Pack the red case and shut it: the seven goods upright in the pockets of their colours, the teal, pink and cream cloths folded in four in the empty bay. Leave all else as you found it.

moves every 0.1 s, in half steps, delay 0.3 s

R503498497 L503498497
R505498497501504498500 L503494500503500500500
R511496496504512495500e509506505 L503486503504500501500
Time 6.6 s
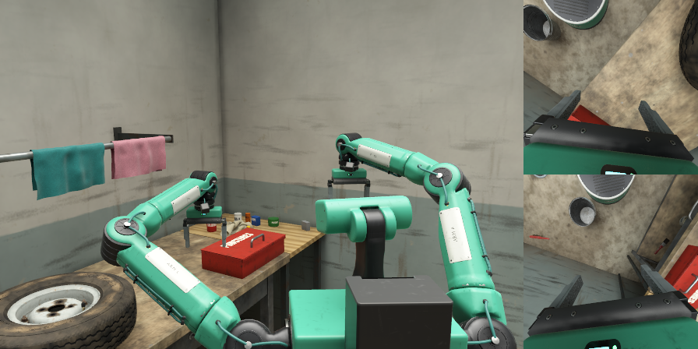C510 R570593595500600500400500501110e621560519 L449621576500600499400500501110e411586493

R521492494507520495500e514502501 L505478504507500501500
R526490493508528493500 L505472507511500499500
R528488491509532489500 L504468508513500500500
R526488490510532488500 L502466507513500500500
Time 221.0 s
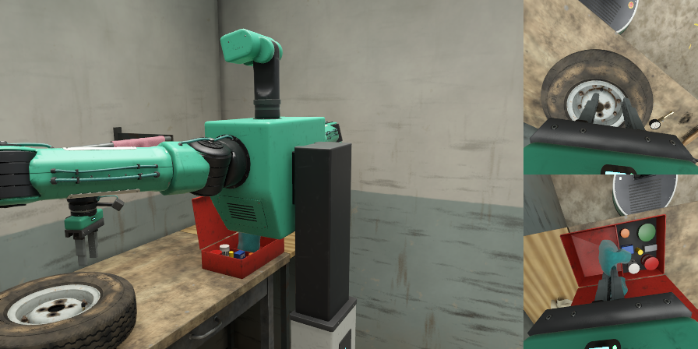C510 R481612661501600500447500415003e569539685 L380606511500600500487500401044e389532421

hold
hold
hold
hold
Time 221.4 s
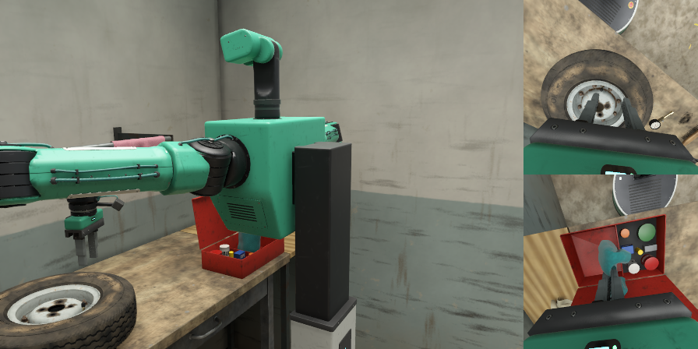C510 R481612661501600500447500415003e569539685 L380606511500600500487500401044e389532421

hold
hold
hold
hold
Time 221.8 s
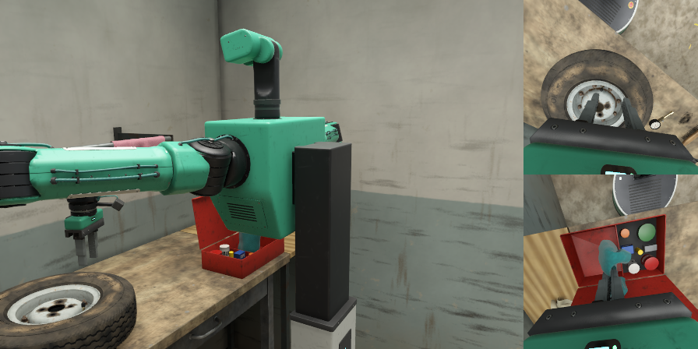C510 R481612661501600500447500415003e569539685 L380606511500600500487500401044e389532421

hold
hold
hold
hold
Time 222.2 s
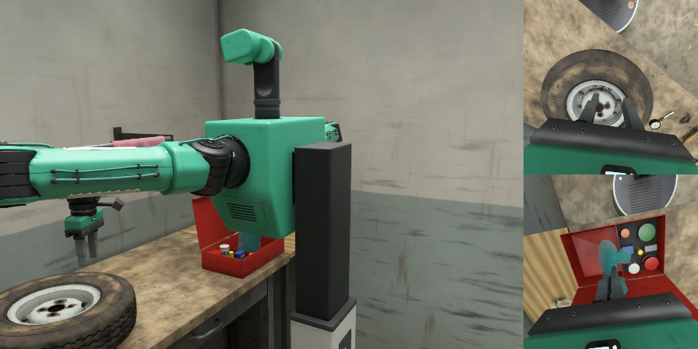C510 R481612661501600500447500415003e569539685 L380606511500600500487500401044e389532421

R501506498
R501514496
R499520494502502501500
R499524494
R506524502
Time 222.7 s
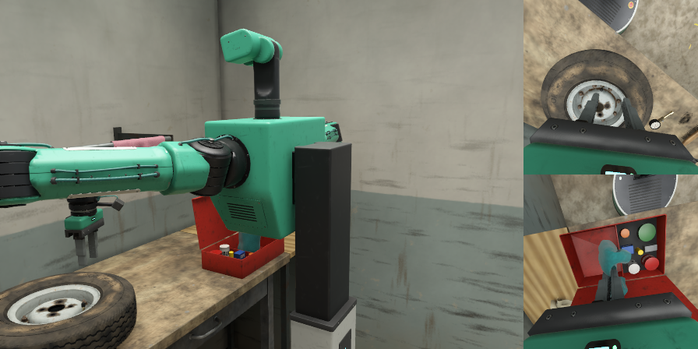C510 R481613661501600500447500415003e569539685 L380606511500600500487500401044e389532421

R511520512
R516512521
R520506526
R521504528
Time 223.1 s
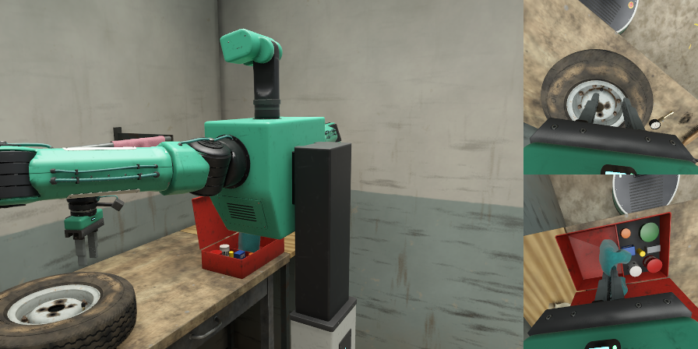C510 R481618661500600500446500416003e568539685 L380607511500600500487500401044e389532421

R521506528
R520508526
R519510528
R520512526
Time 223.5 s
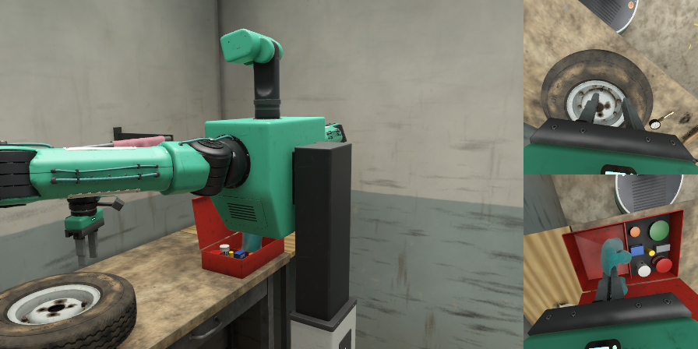C510 R485620667500600500446500416003e573540683 L380606511500600500487500401044e389532421

R518512525
R518512525
R520514524
R518518522
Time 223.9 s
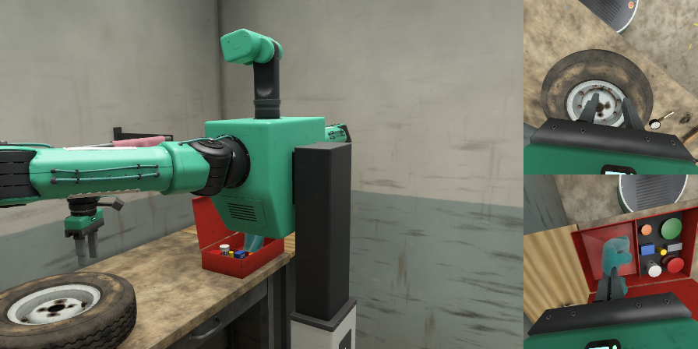C510 R489623673500600500446500416003e577541681 L380606511500600500487500401044e389532421

R516522521
R515524520
R515524520
R513522518
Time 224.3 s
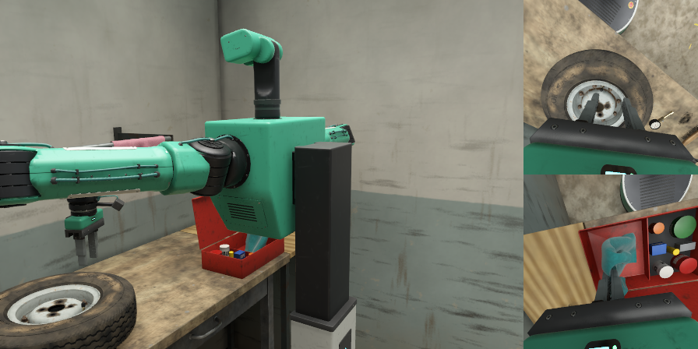C510 R492627679500600500446500416003e580541679 L380606511500600500487500401044e389532421

R515524517
R513528513
R510530510
R508530509
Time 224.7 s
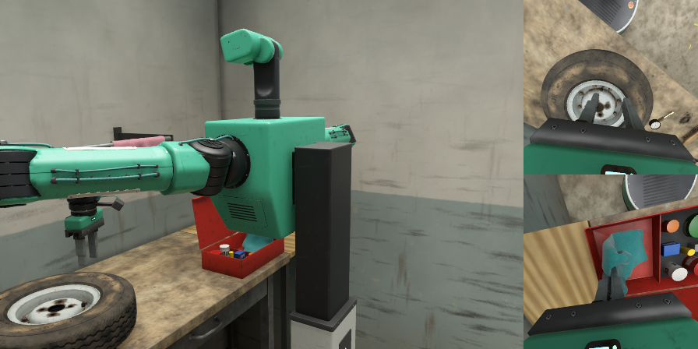C510 R495633684500600500446500416003e581542679 L380606512500600500487500401044e389532421

R508528509
R507522508
R506516505
hold
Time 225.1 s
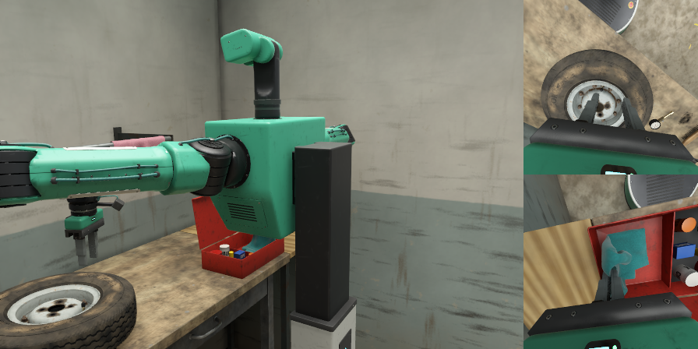C510 R497640686500600500446500416003e580542679 L380606512500600500487500401044e389532421

R501500498
hold
hold
hold
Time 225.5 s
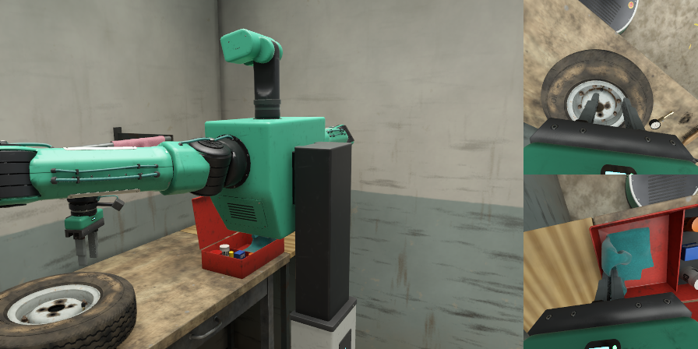C510 R498643688500600500446500416003e579542680 L380606512500600500487500401044e389532421

hold
R496484492
R493468484
R488452477
R484444472
R484440469500498500500
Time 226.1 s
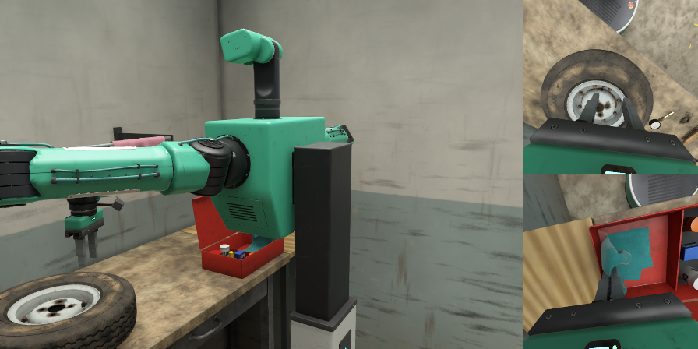C510 R497642687500600500446500416003e579542680 L380606512500600500487500401044e389532421

R483438471
R481440469
R479444465
R478444464
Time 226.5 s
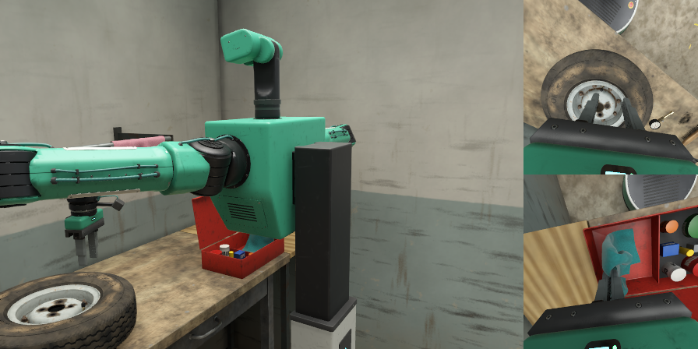C510 R494630682500600501447500415003e581542679 L380606511500600500487500401044e389532421

R476446463
R477446461
R477446461
R476448460
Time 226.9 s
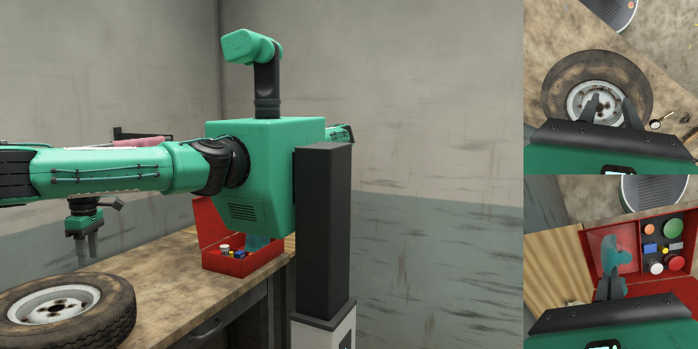C510 R489618674500600501447500415003e580541679 L380606512500600500487500401044e389532421

R476450460e466484516 Le500500503
R474458456
R471466453
R472480449
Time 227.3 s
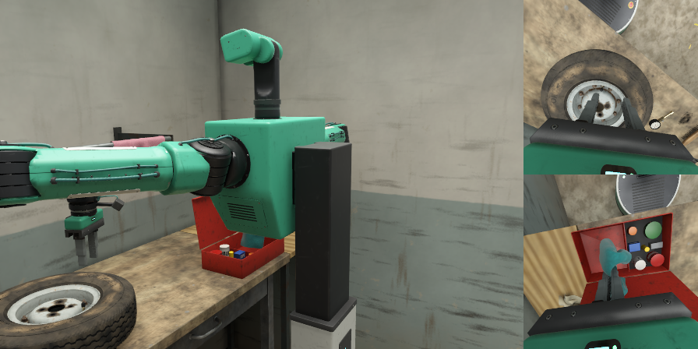C510 R484606666500600501447500415003e575540682 L380606511500600500487500401044e389532421

R471488451
R469494449
R470496448
R472496449e436482515
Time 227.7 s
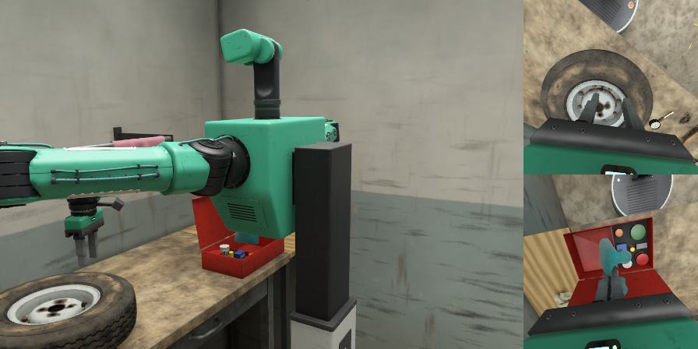C510 R478599656500600501447501415003e565536686 L380607511500600500487500401044e389532421

R471498451e435480514
R472500452
R474502456
R478506464
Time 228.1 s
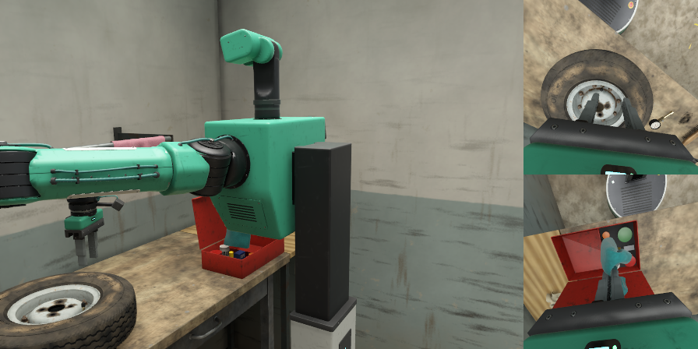C510 R471598645500600501447501415003e552533690 L380607511500600500487500401044e389532421

R483508471
R489508478
R496506486499500502500
R501502493
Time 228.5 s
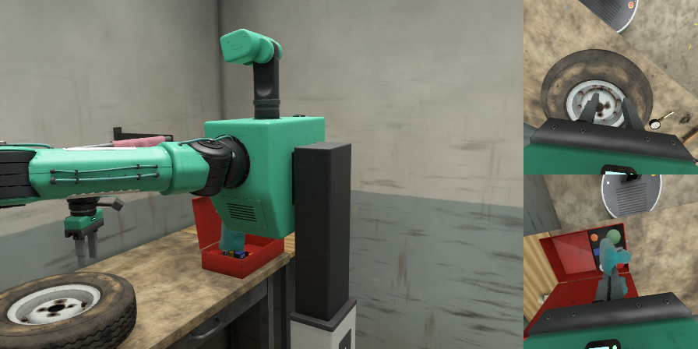C510 R465599636500600501447501415003e538531691 L380607511500600500487500401044e389532421

R503500497
hold
hold
hold
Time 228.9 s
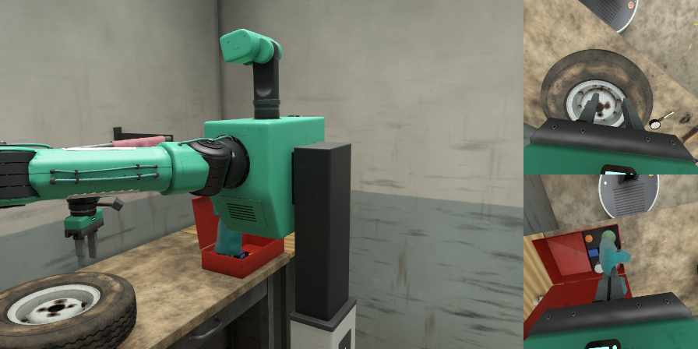C510 R463600632500600500447500415003e533532692 L380607511500600500487500401044e389532420

hold
hold
hold
hold
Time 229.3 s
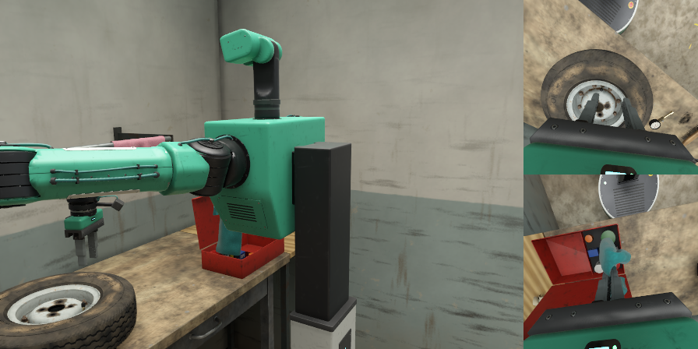C510 R463601632500600500447500415003e533532692 L380607511500600500487500401044e389532420

R502498501
hold
R503498500
hold
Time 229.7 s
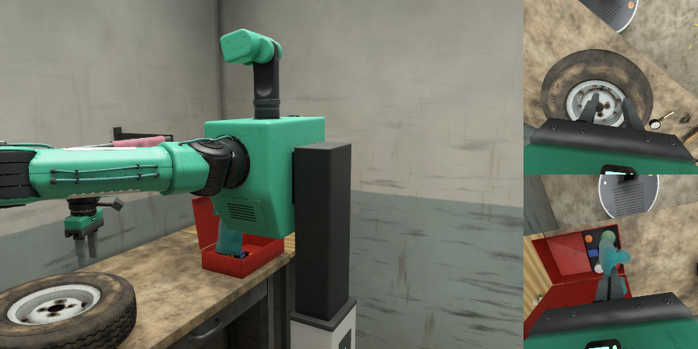C510 R463601632500600500447500415003e533532692 L380607511500600500487500401044e389532420

hold
hold
hold
hold
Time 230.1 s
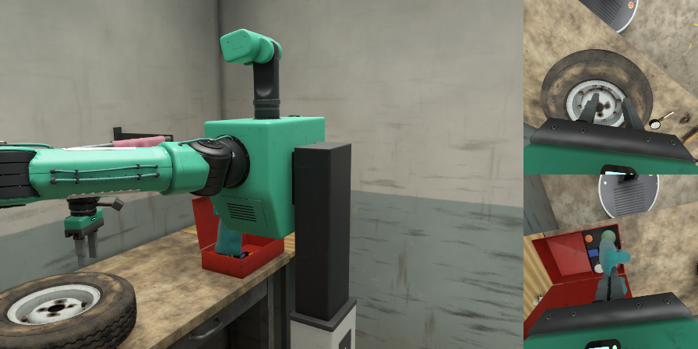C510 R463600632500600500447500415003e533532692 L380607511500600500487500401044e389532420

hold
hold
hold
hold
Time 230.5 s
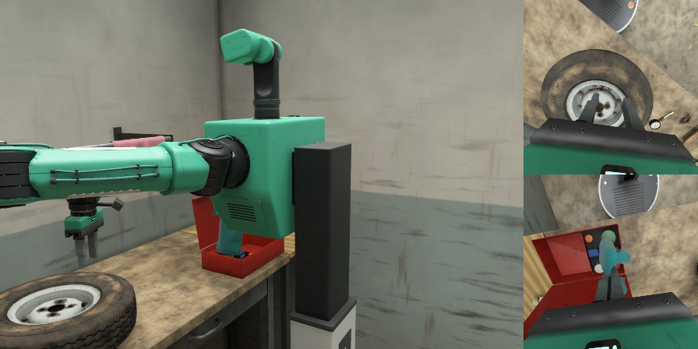C510 R463600632500600500447500415003e533532692 L380607511500600500487500401044e389532420

hold
hold
hold
hold
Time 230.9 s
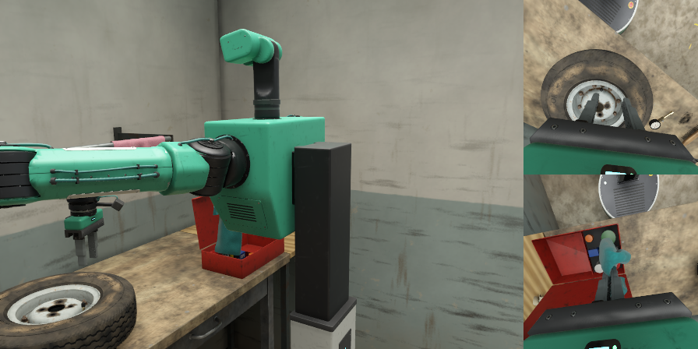C510 R463600632500600500447500415003e533532692 L380607511500600500487500401044e389532420

hold
R503506500
R504514501
R503522503
R506526505
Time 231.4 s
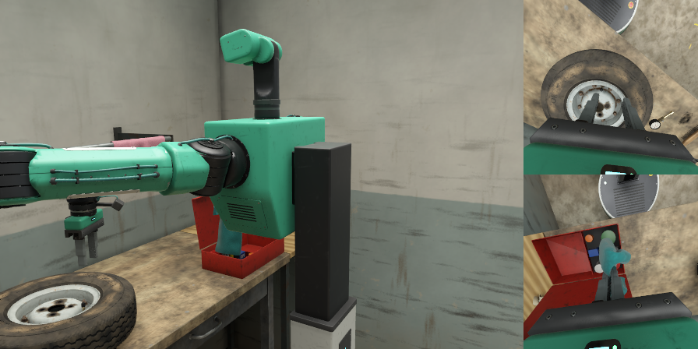C510 R463600632500600500447500415003e533532692 L380607511500600500487500401044e389532420

R511524512e513506500
R516518521500502500500
R521512528
R523508532
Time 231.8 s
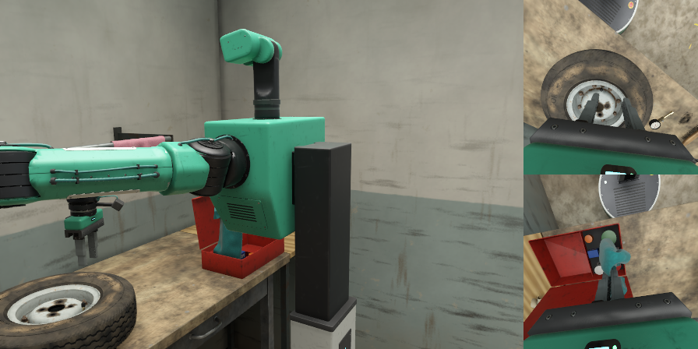C510 R463605633500600500447500415003e534534692 L380607511500600500487500401044e389532420

R525508533
R525510533
R525514533
R524516534
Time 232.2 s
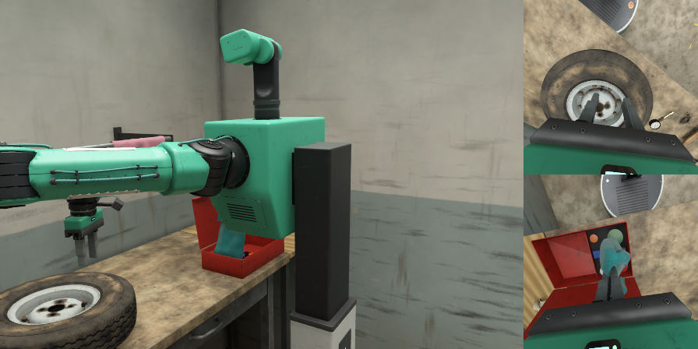C510 R466608638500600500446500416003e542535691 L380607511500600500487500401044e389532420

R524518534
R525518533
R525520533
R524524534
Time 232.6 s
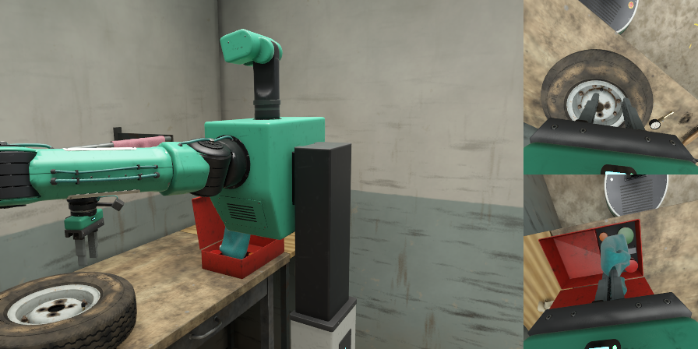C510 R472612647500600500446500416003e552537690 L380607511500600500487500401044e389532420

R525528533
R525528533
R525528533
R524528534
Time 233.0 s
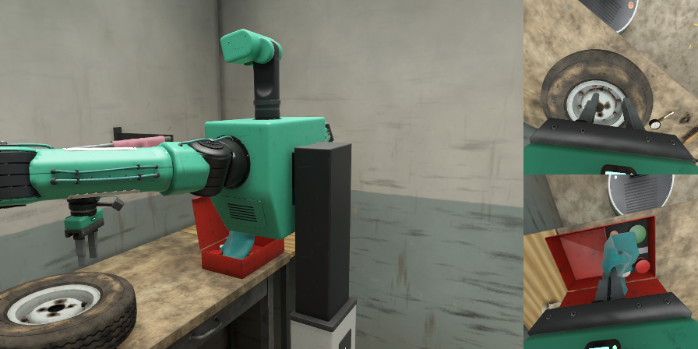C510 R476617654500600500446500416003e561539688 L380606511500600500487500401044e389532420

R522526533
R523526532
R523526529
R521526528
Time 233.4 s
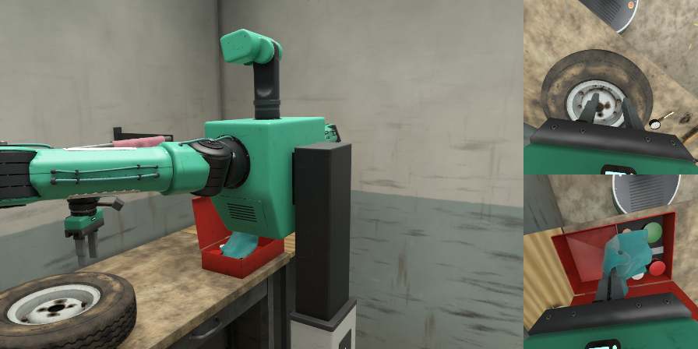C510 R481623662500600500446500416003e568541685 L380606511500600500487500401044e389532420

R521524528
R522524530
R522524530
R520524529
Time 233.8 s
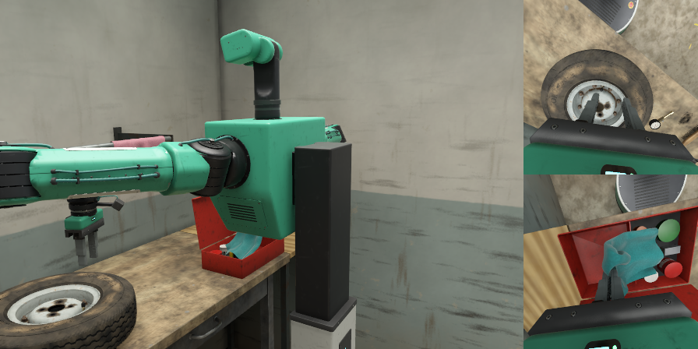C510 R486629669500600500446500416003e572542683 L380606511500600500487500401044e389532421

R516518521
R511512514
R508506506
hold
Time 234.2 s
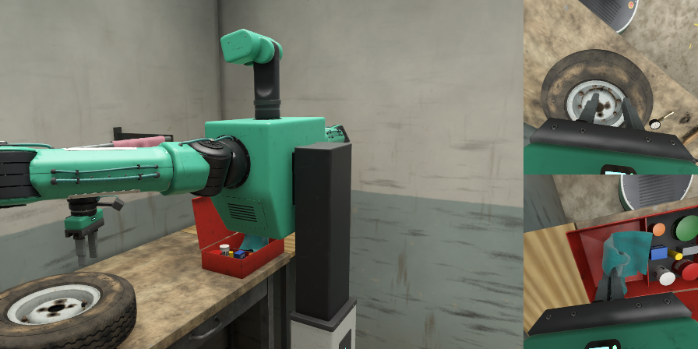C510 R490635676500600500446500416003e575542682 L380606511500600500487500401044e389532421

hold
hold
hold
hold
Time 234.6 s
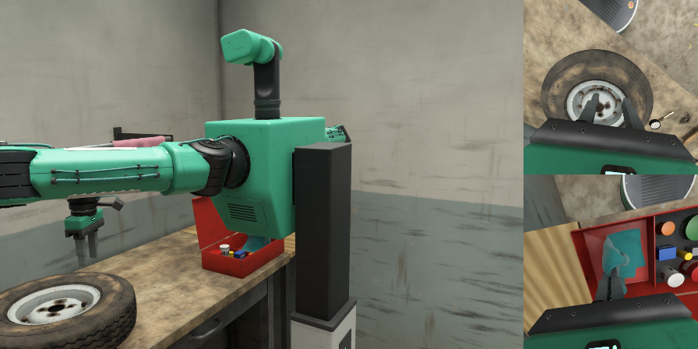C510 R492637678500600500446500416003e576543681 L380606512500600500487500401044e389532421

R500498497
hold
hold
hold
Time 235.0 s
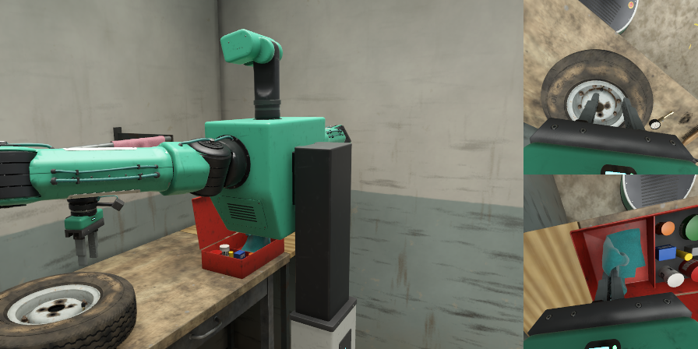C510 R491637678500600500446500416003e576543681 L380606511500600500487500401044e389532421

R501498498
hold
hold
R498482493
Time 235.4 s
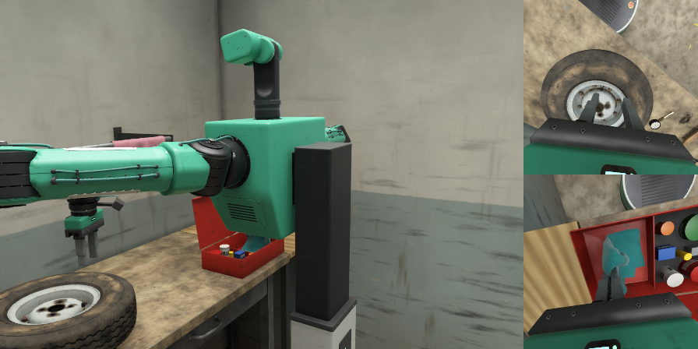C510 R491637678500600500446500416003e576543681 L380606511500600500487500401044e389532421

R494464488
R493448484
R491436480
R488430480500498500500
R488432477
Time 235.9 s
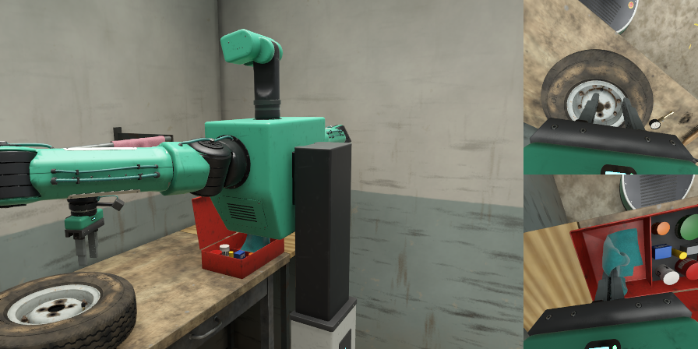C510 R491635677500600500446500416003e577542681 L380606512500600500487500401044e389532421

R486434476
R484436475
R480438468
R479440462e470486515 Le500500503
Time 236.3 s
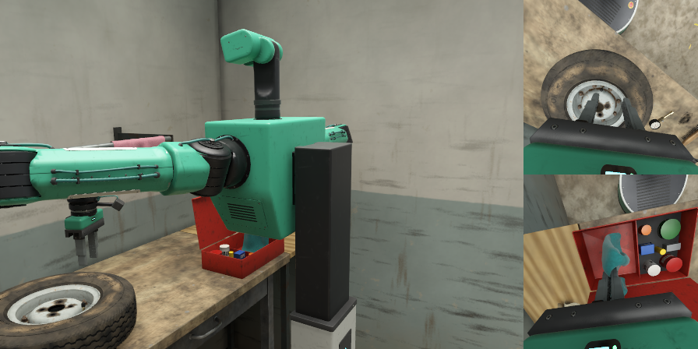C510 R488619672500600500447500415003e578541680 L380606511500600500487500401044e389532421

R477442461
R476444460
R476450457
R472454455
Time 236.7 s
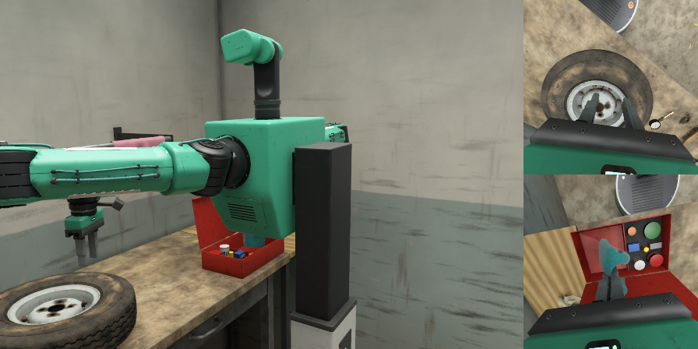C510 R484606666500600500447500415003e575539682 L380606512500600500487500401044e389532421

R469468449
R467482442e430478520
R465492438e427474521
R463496437
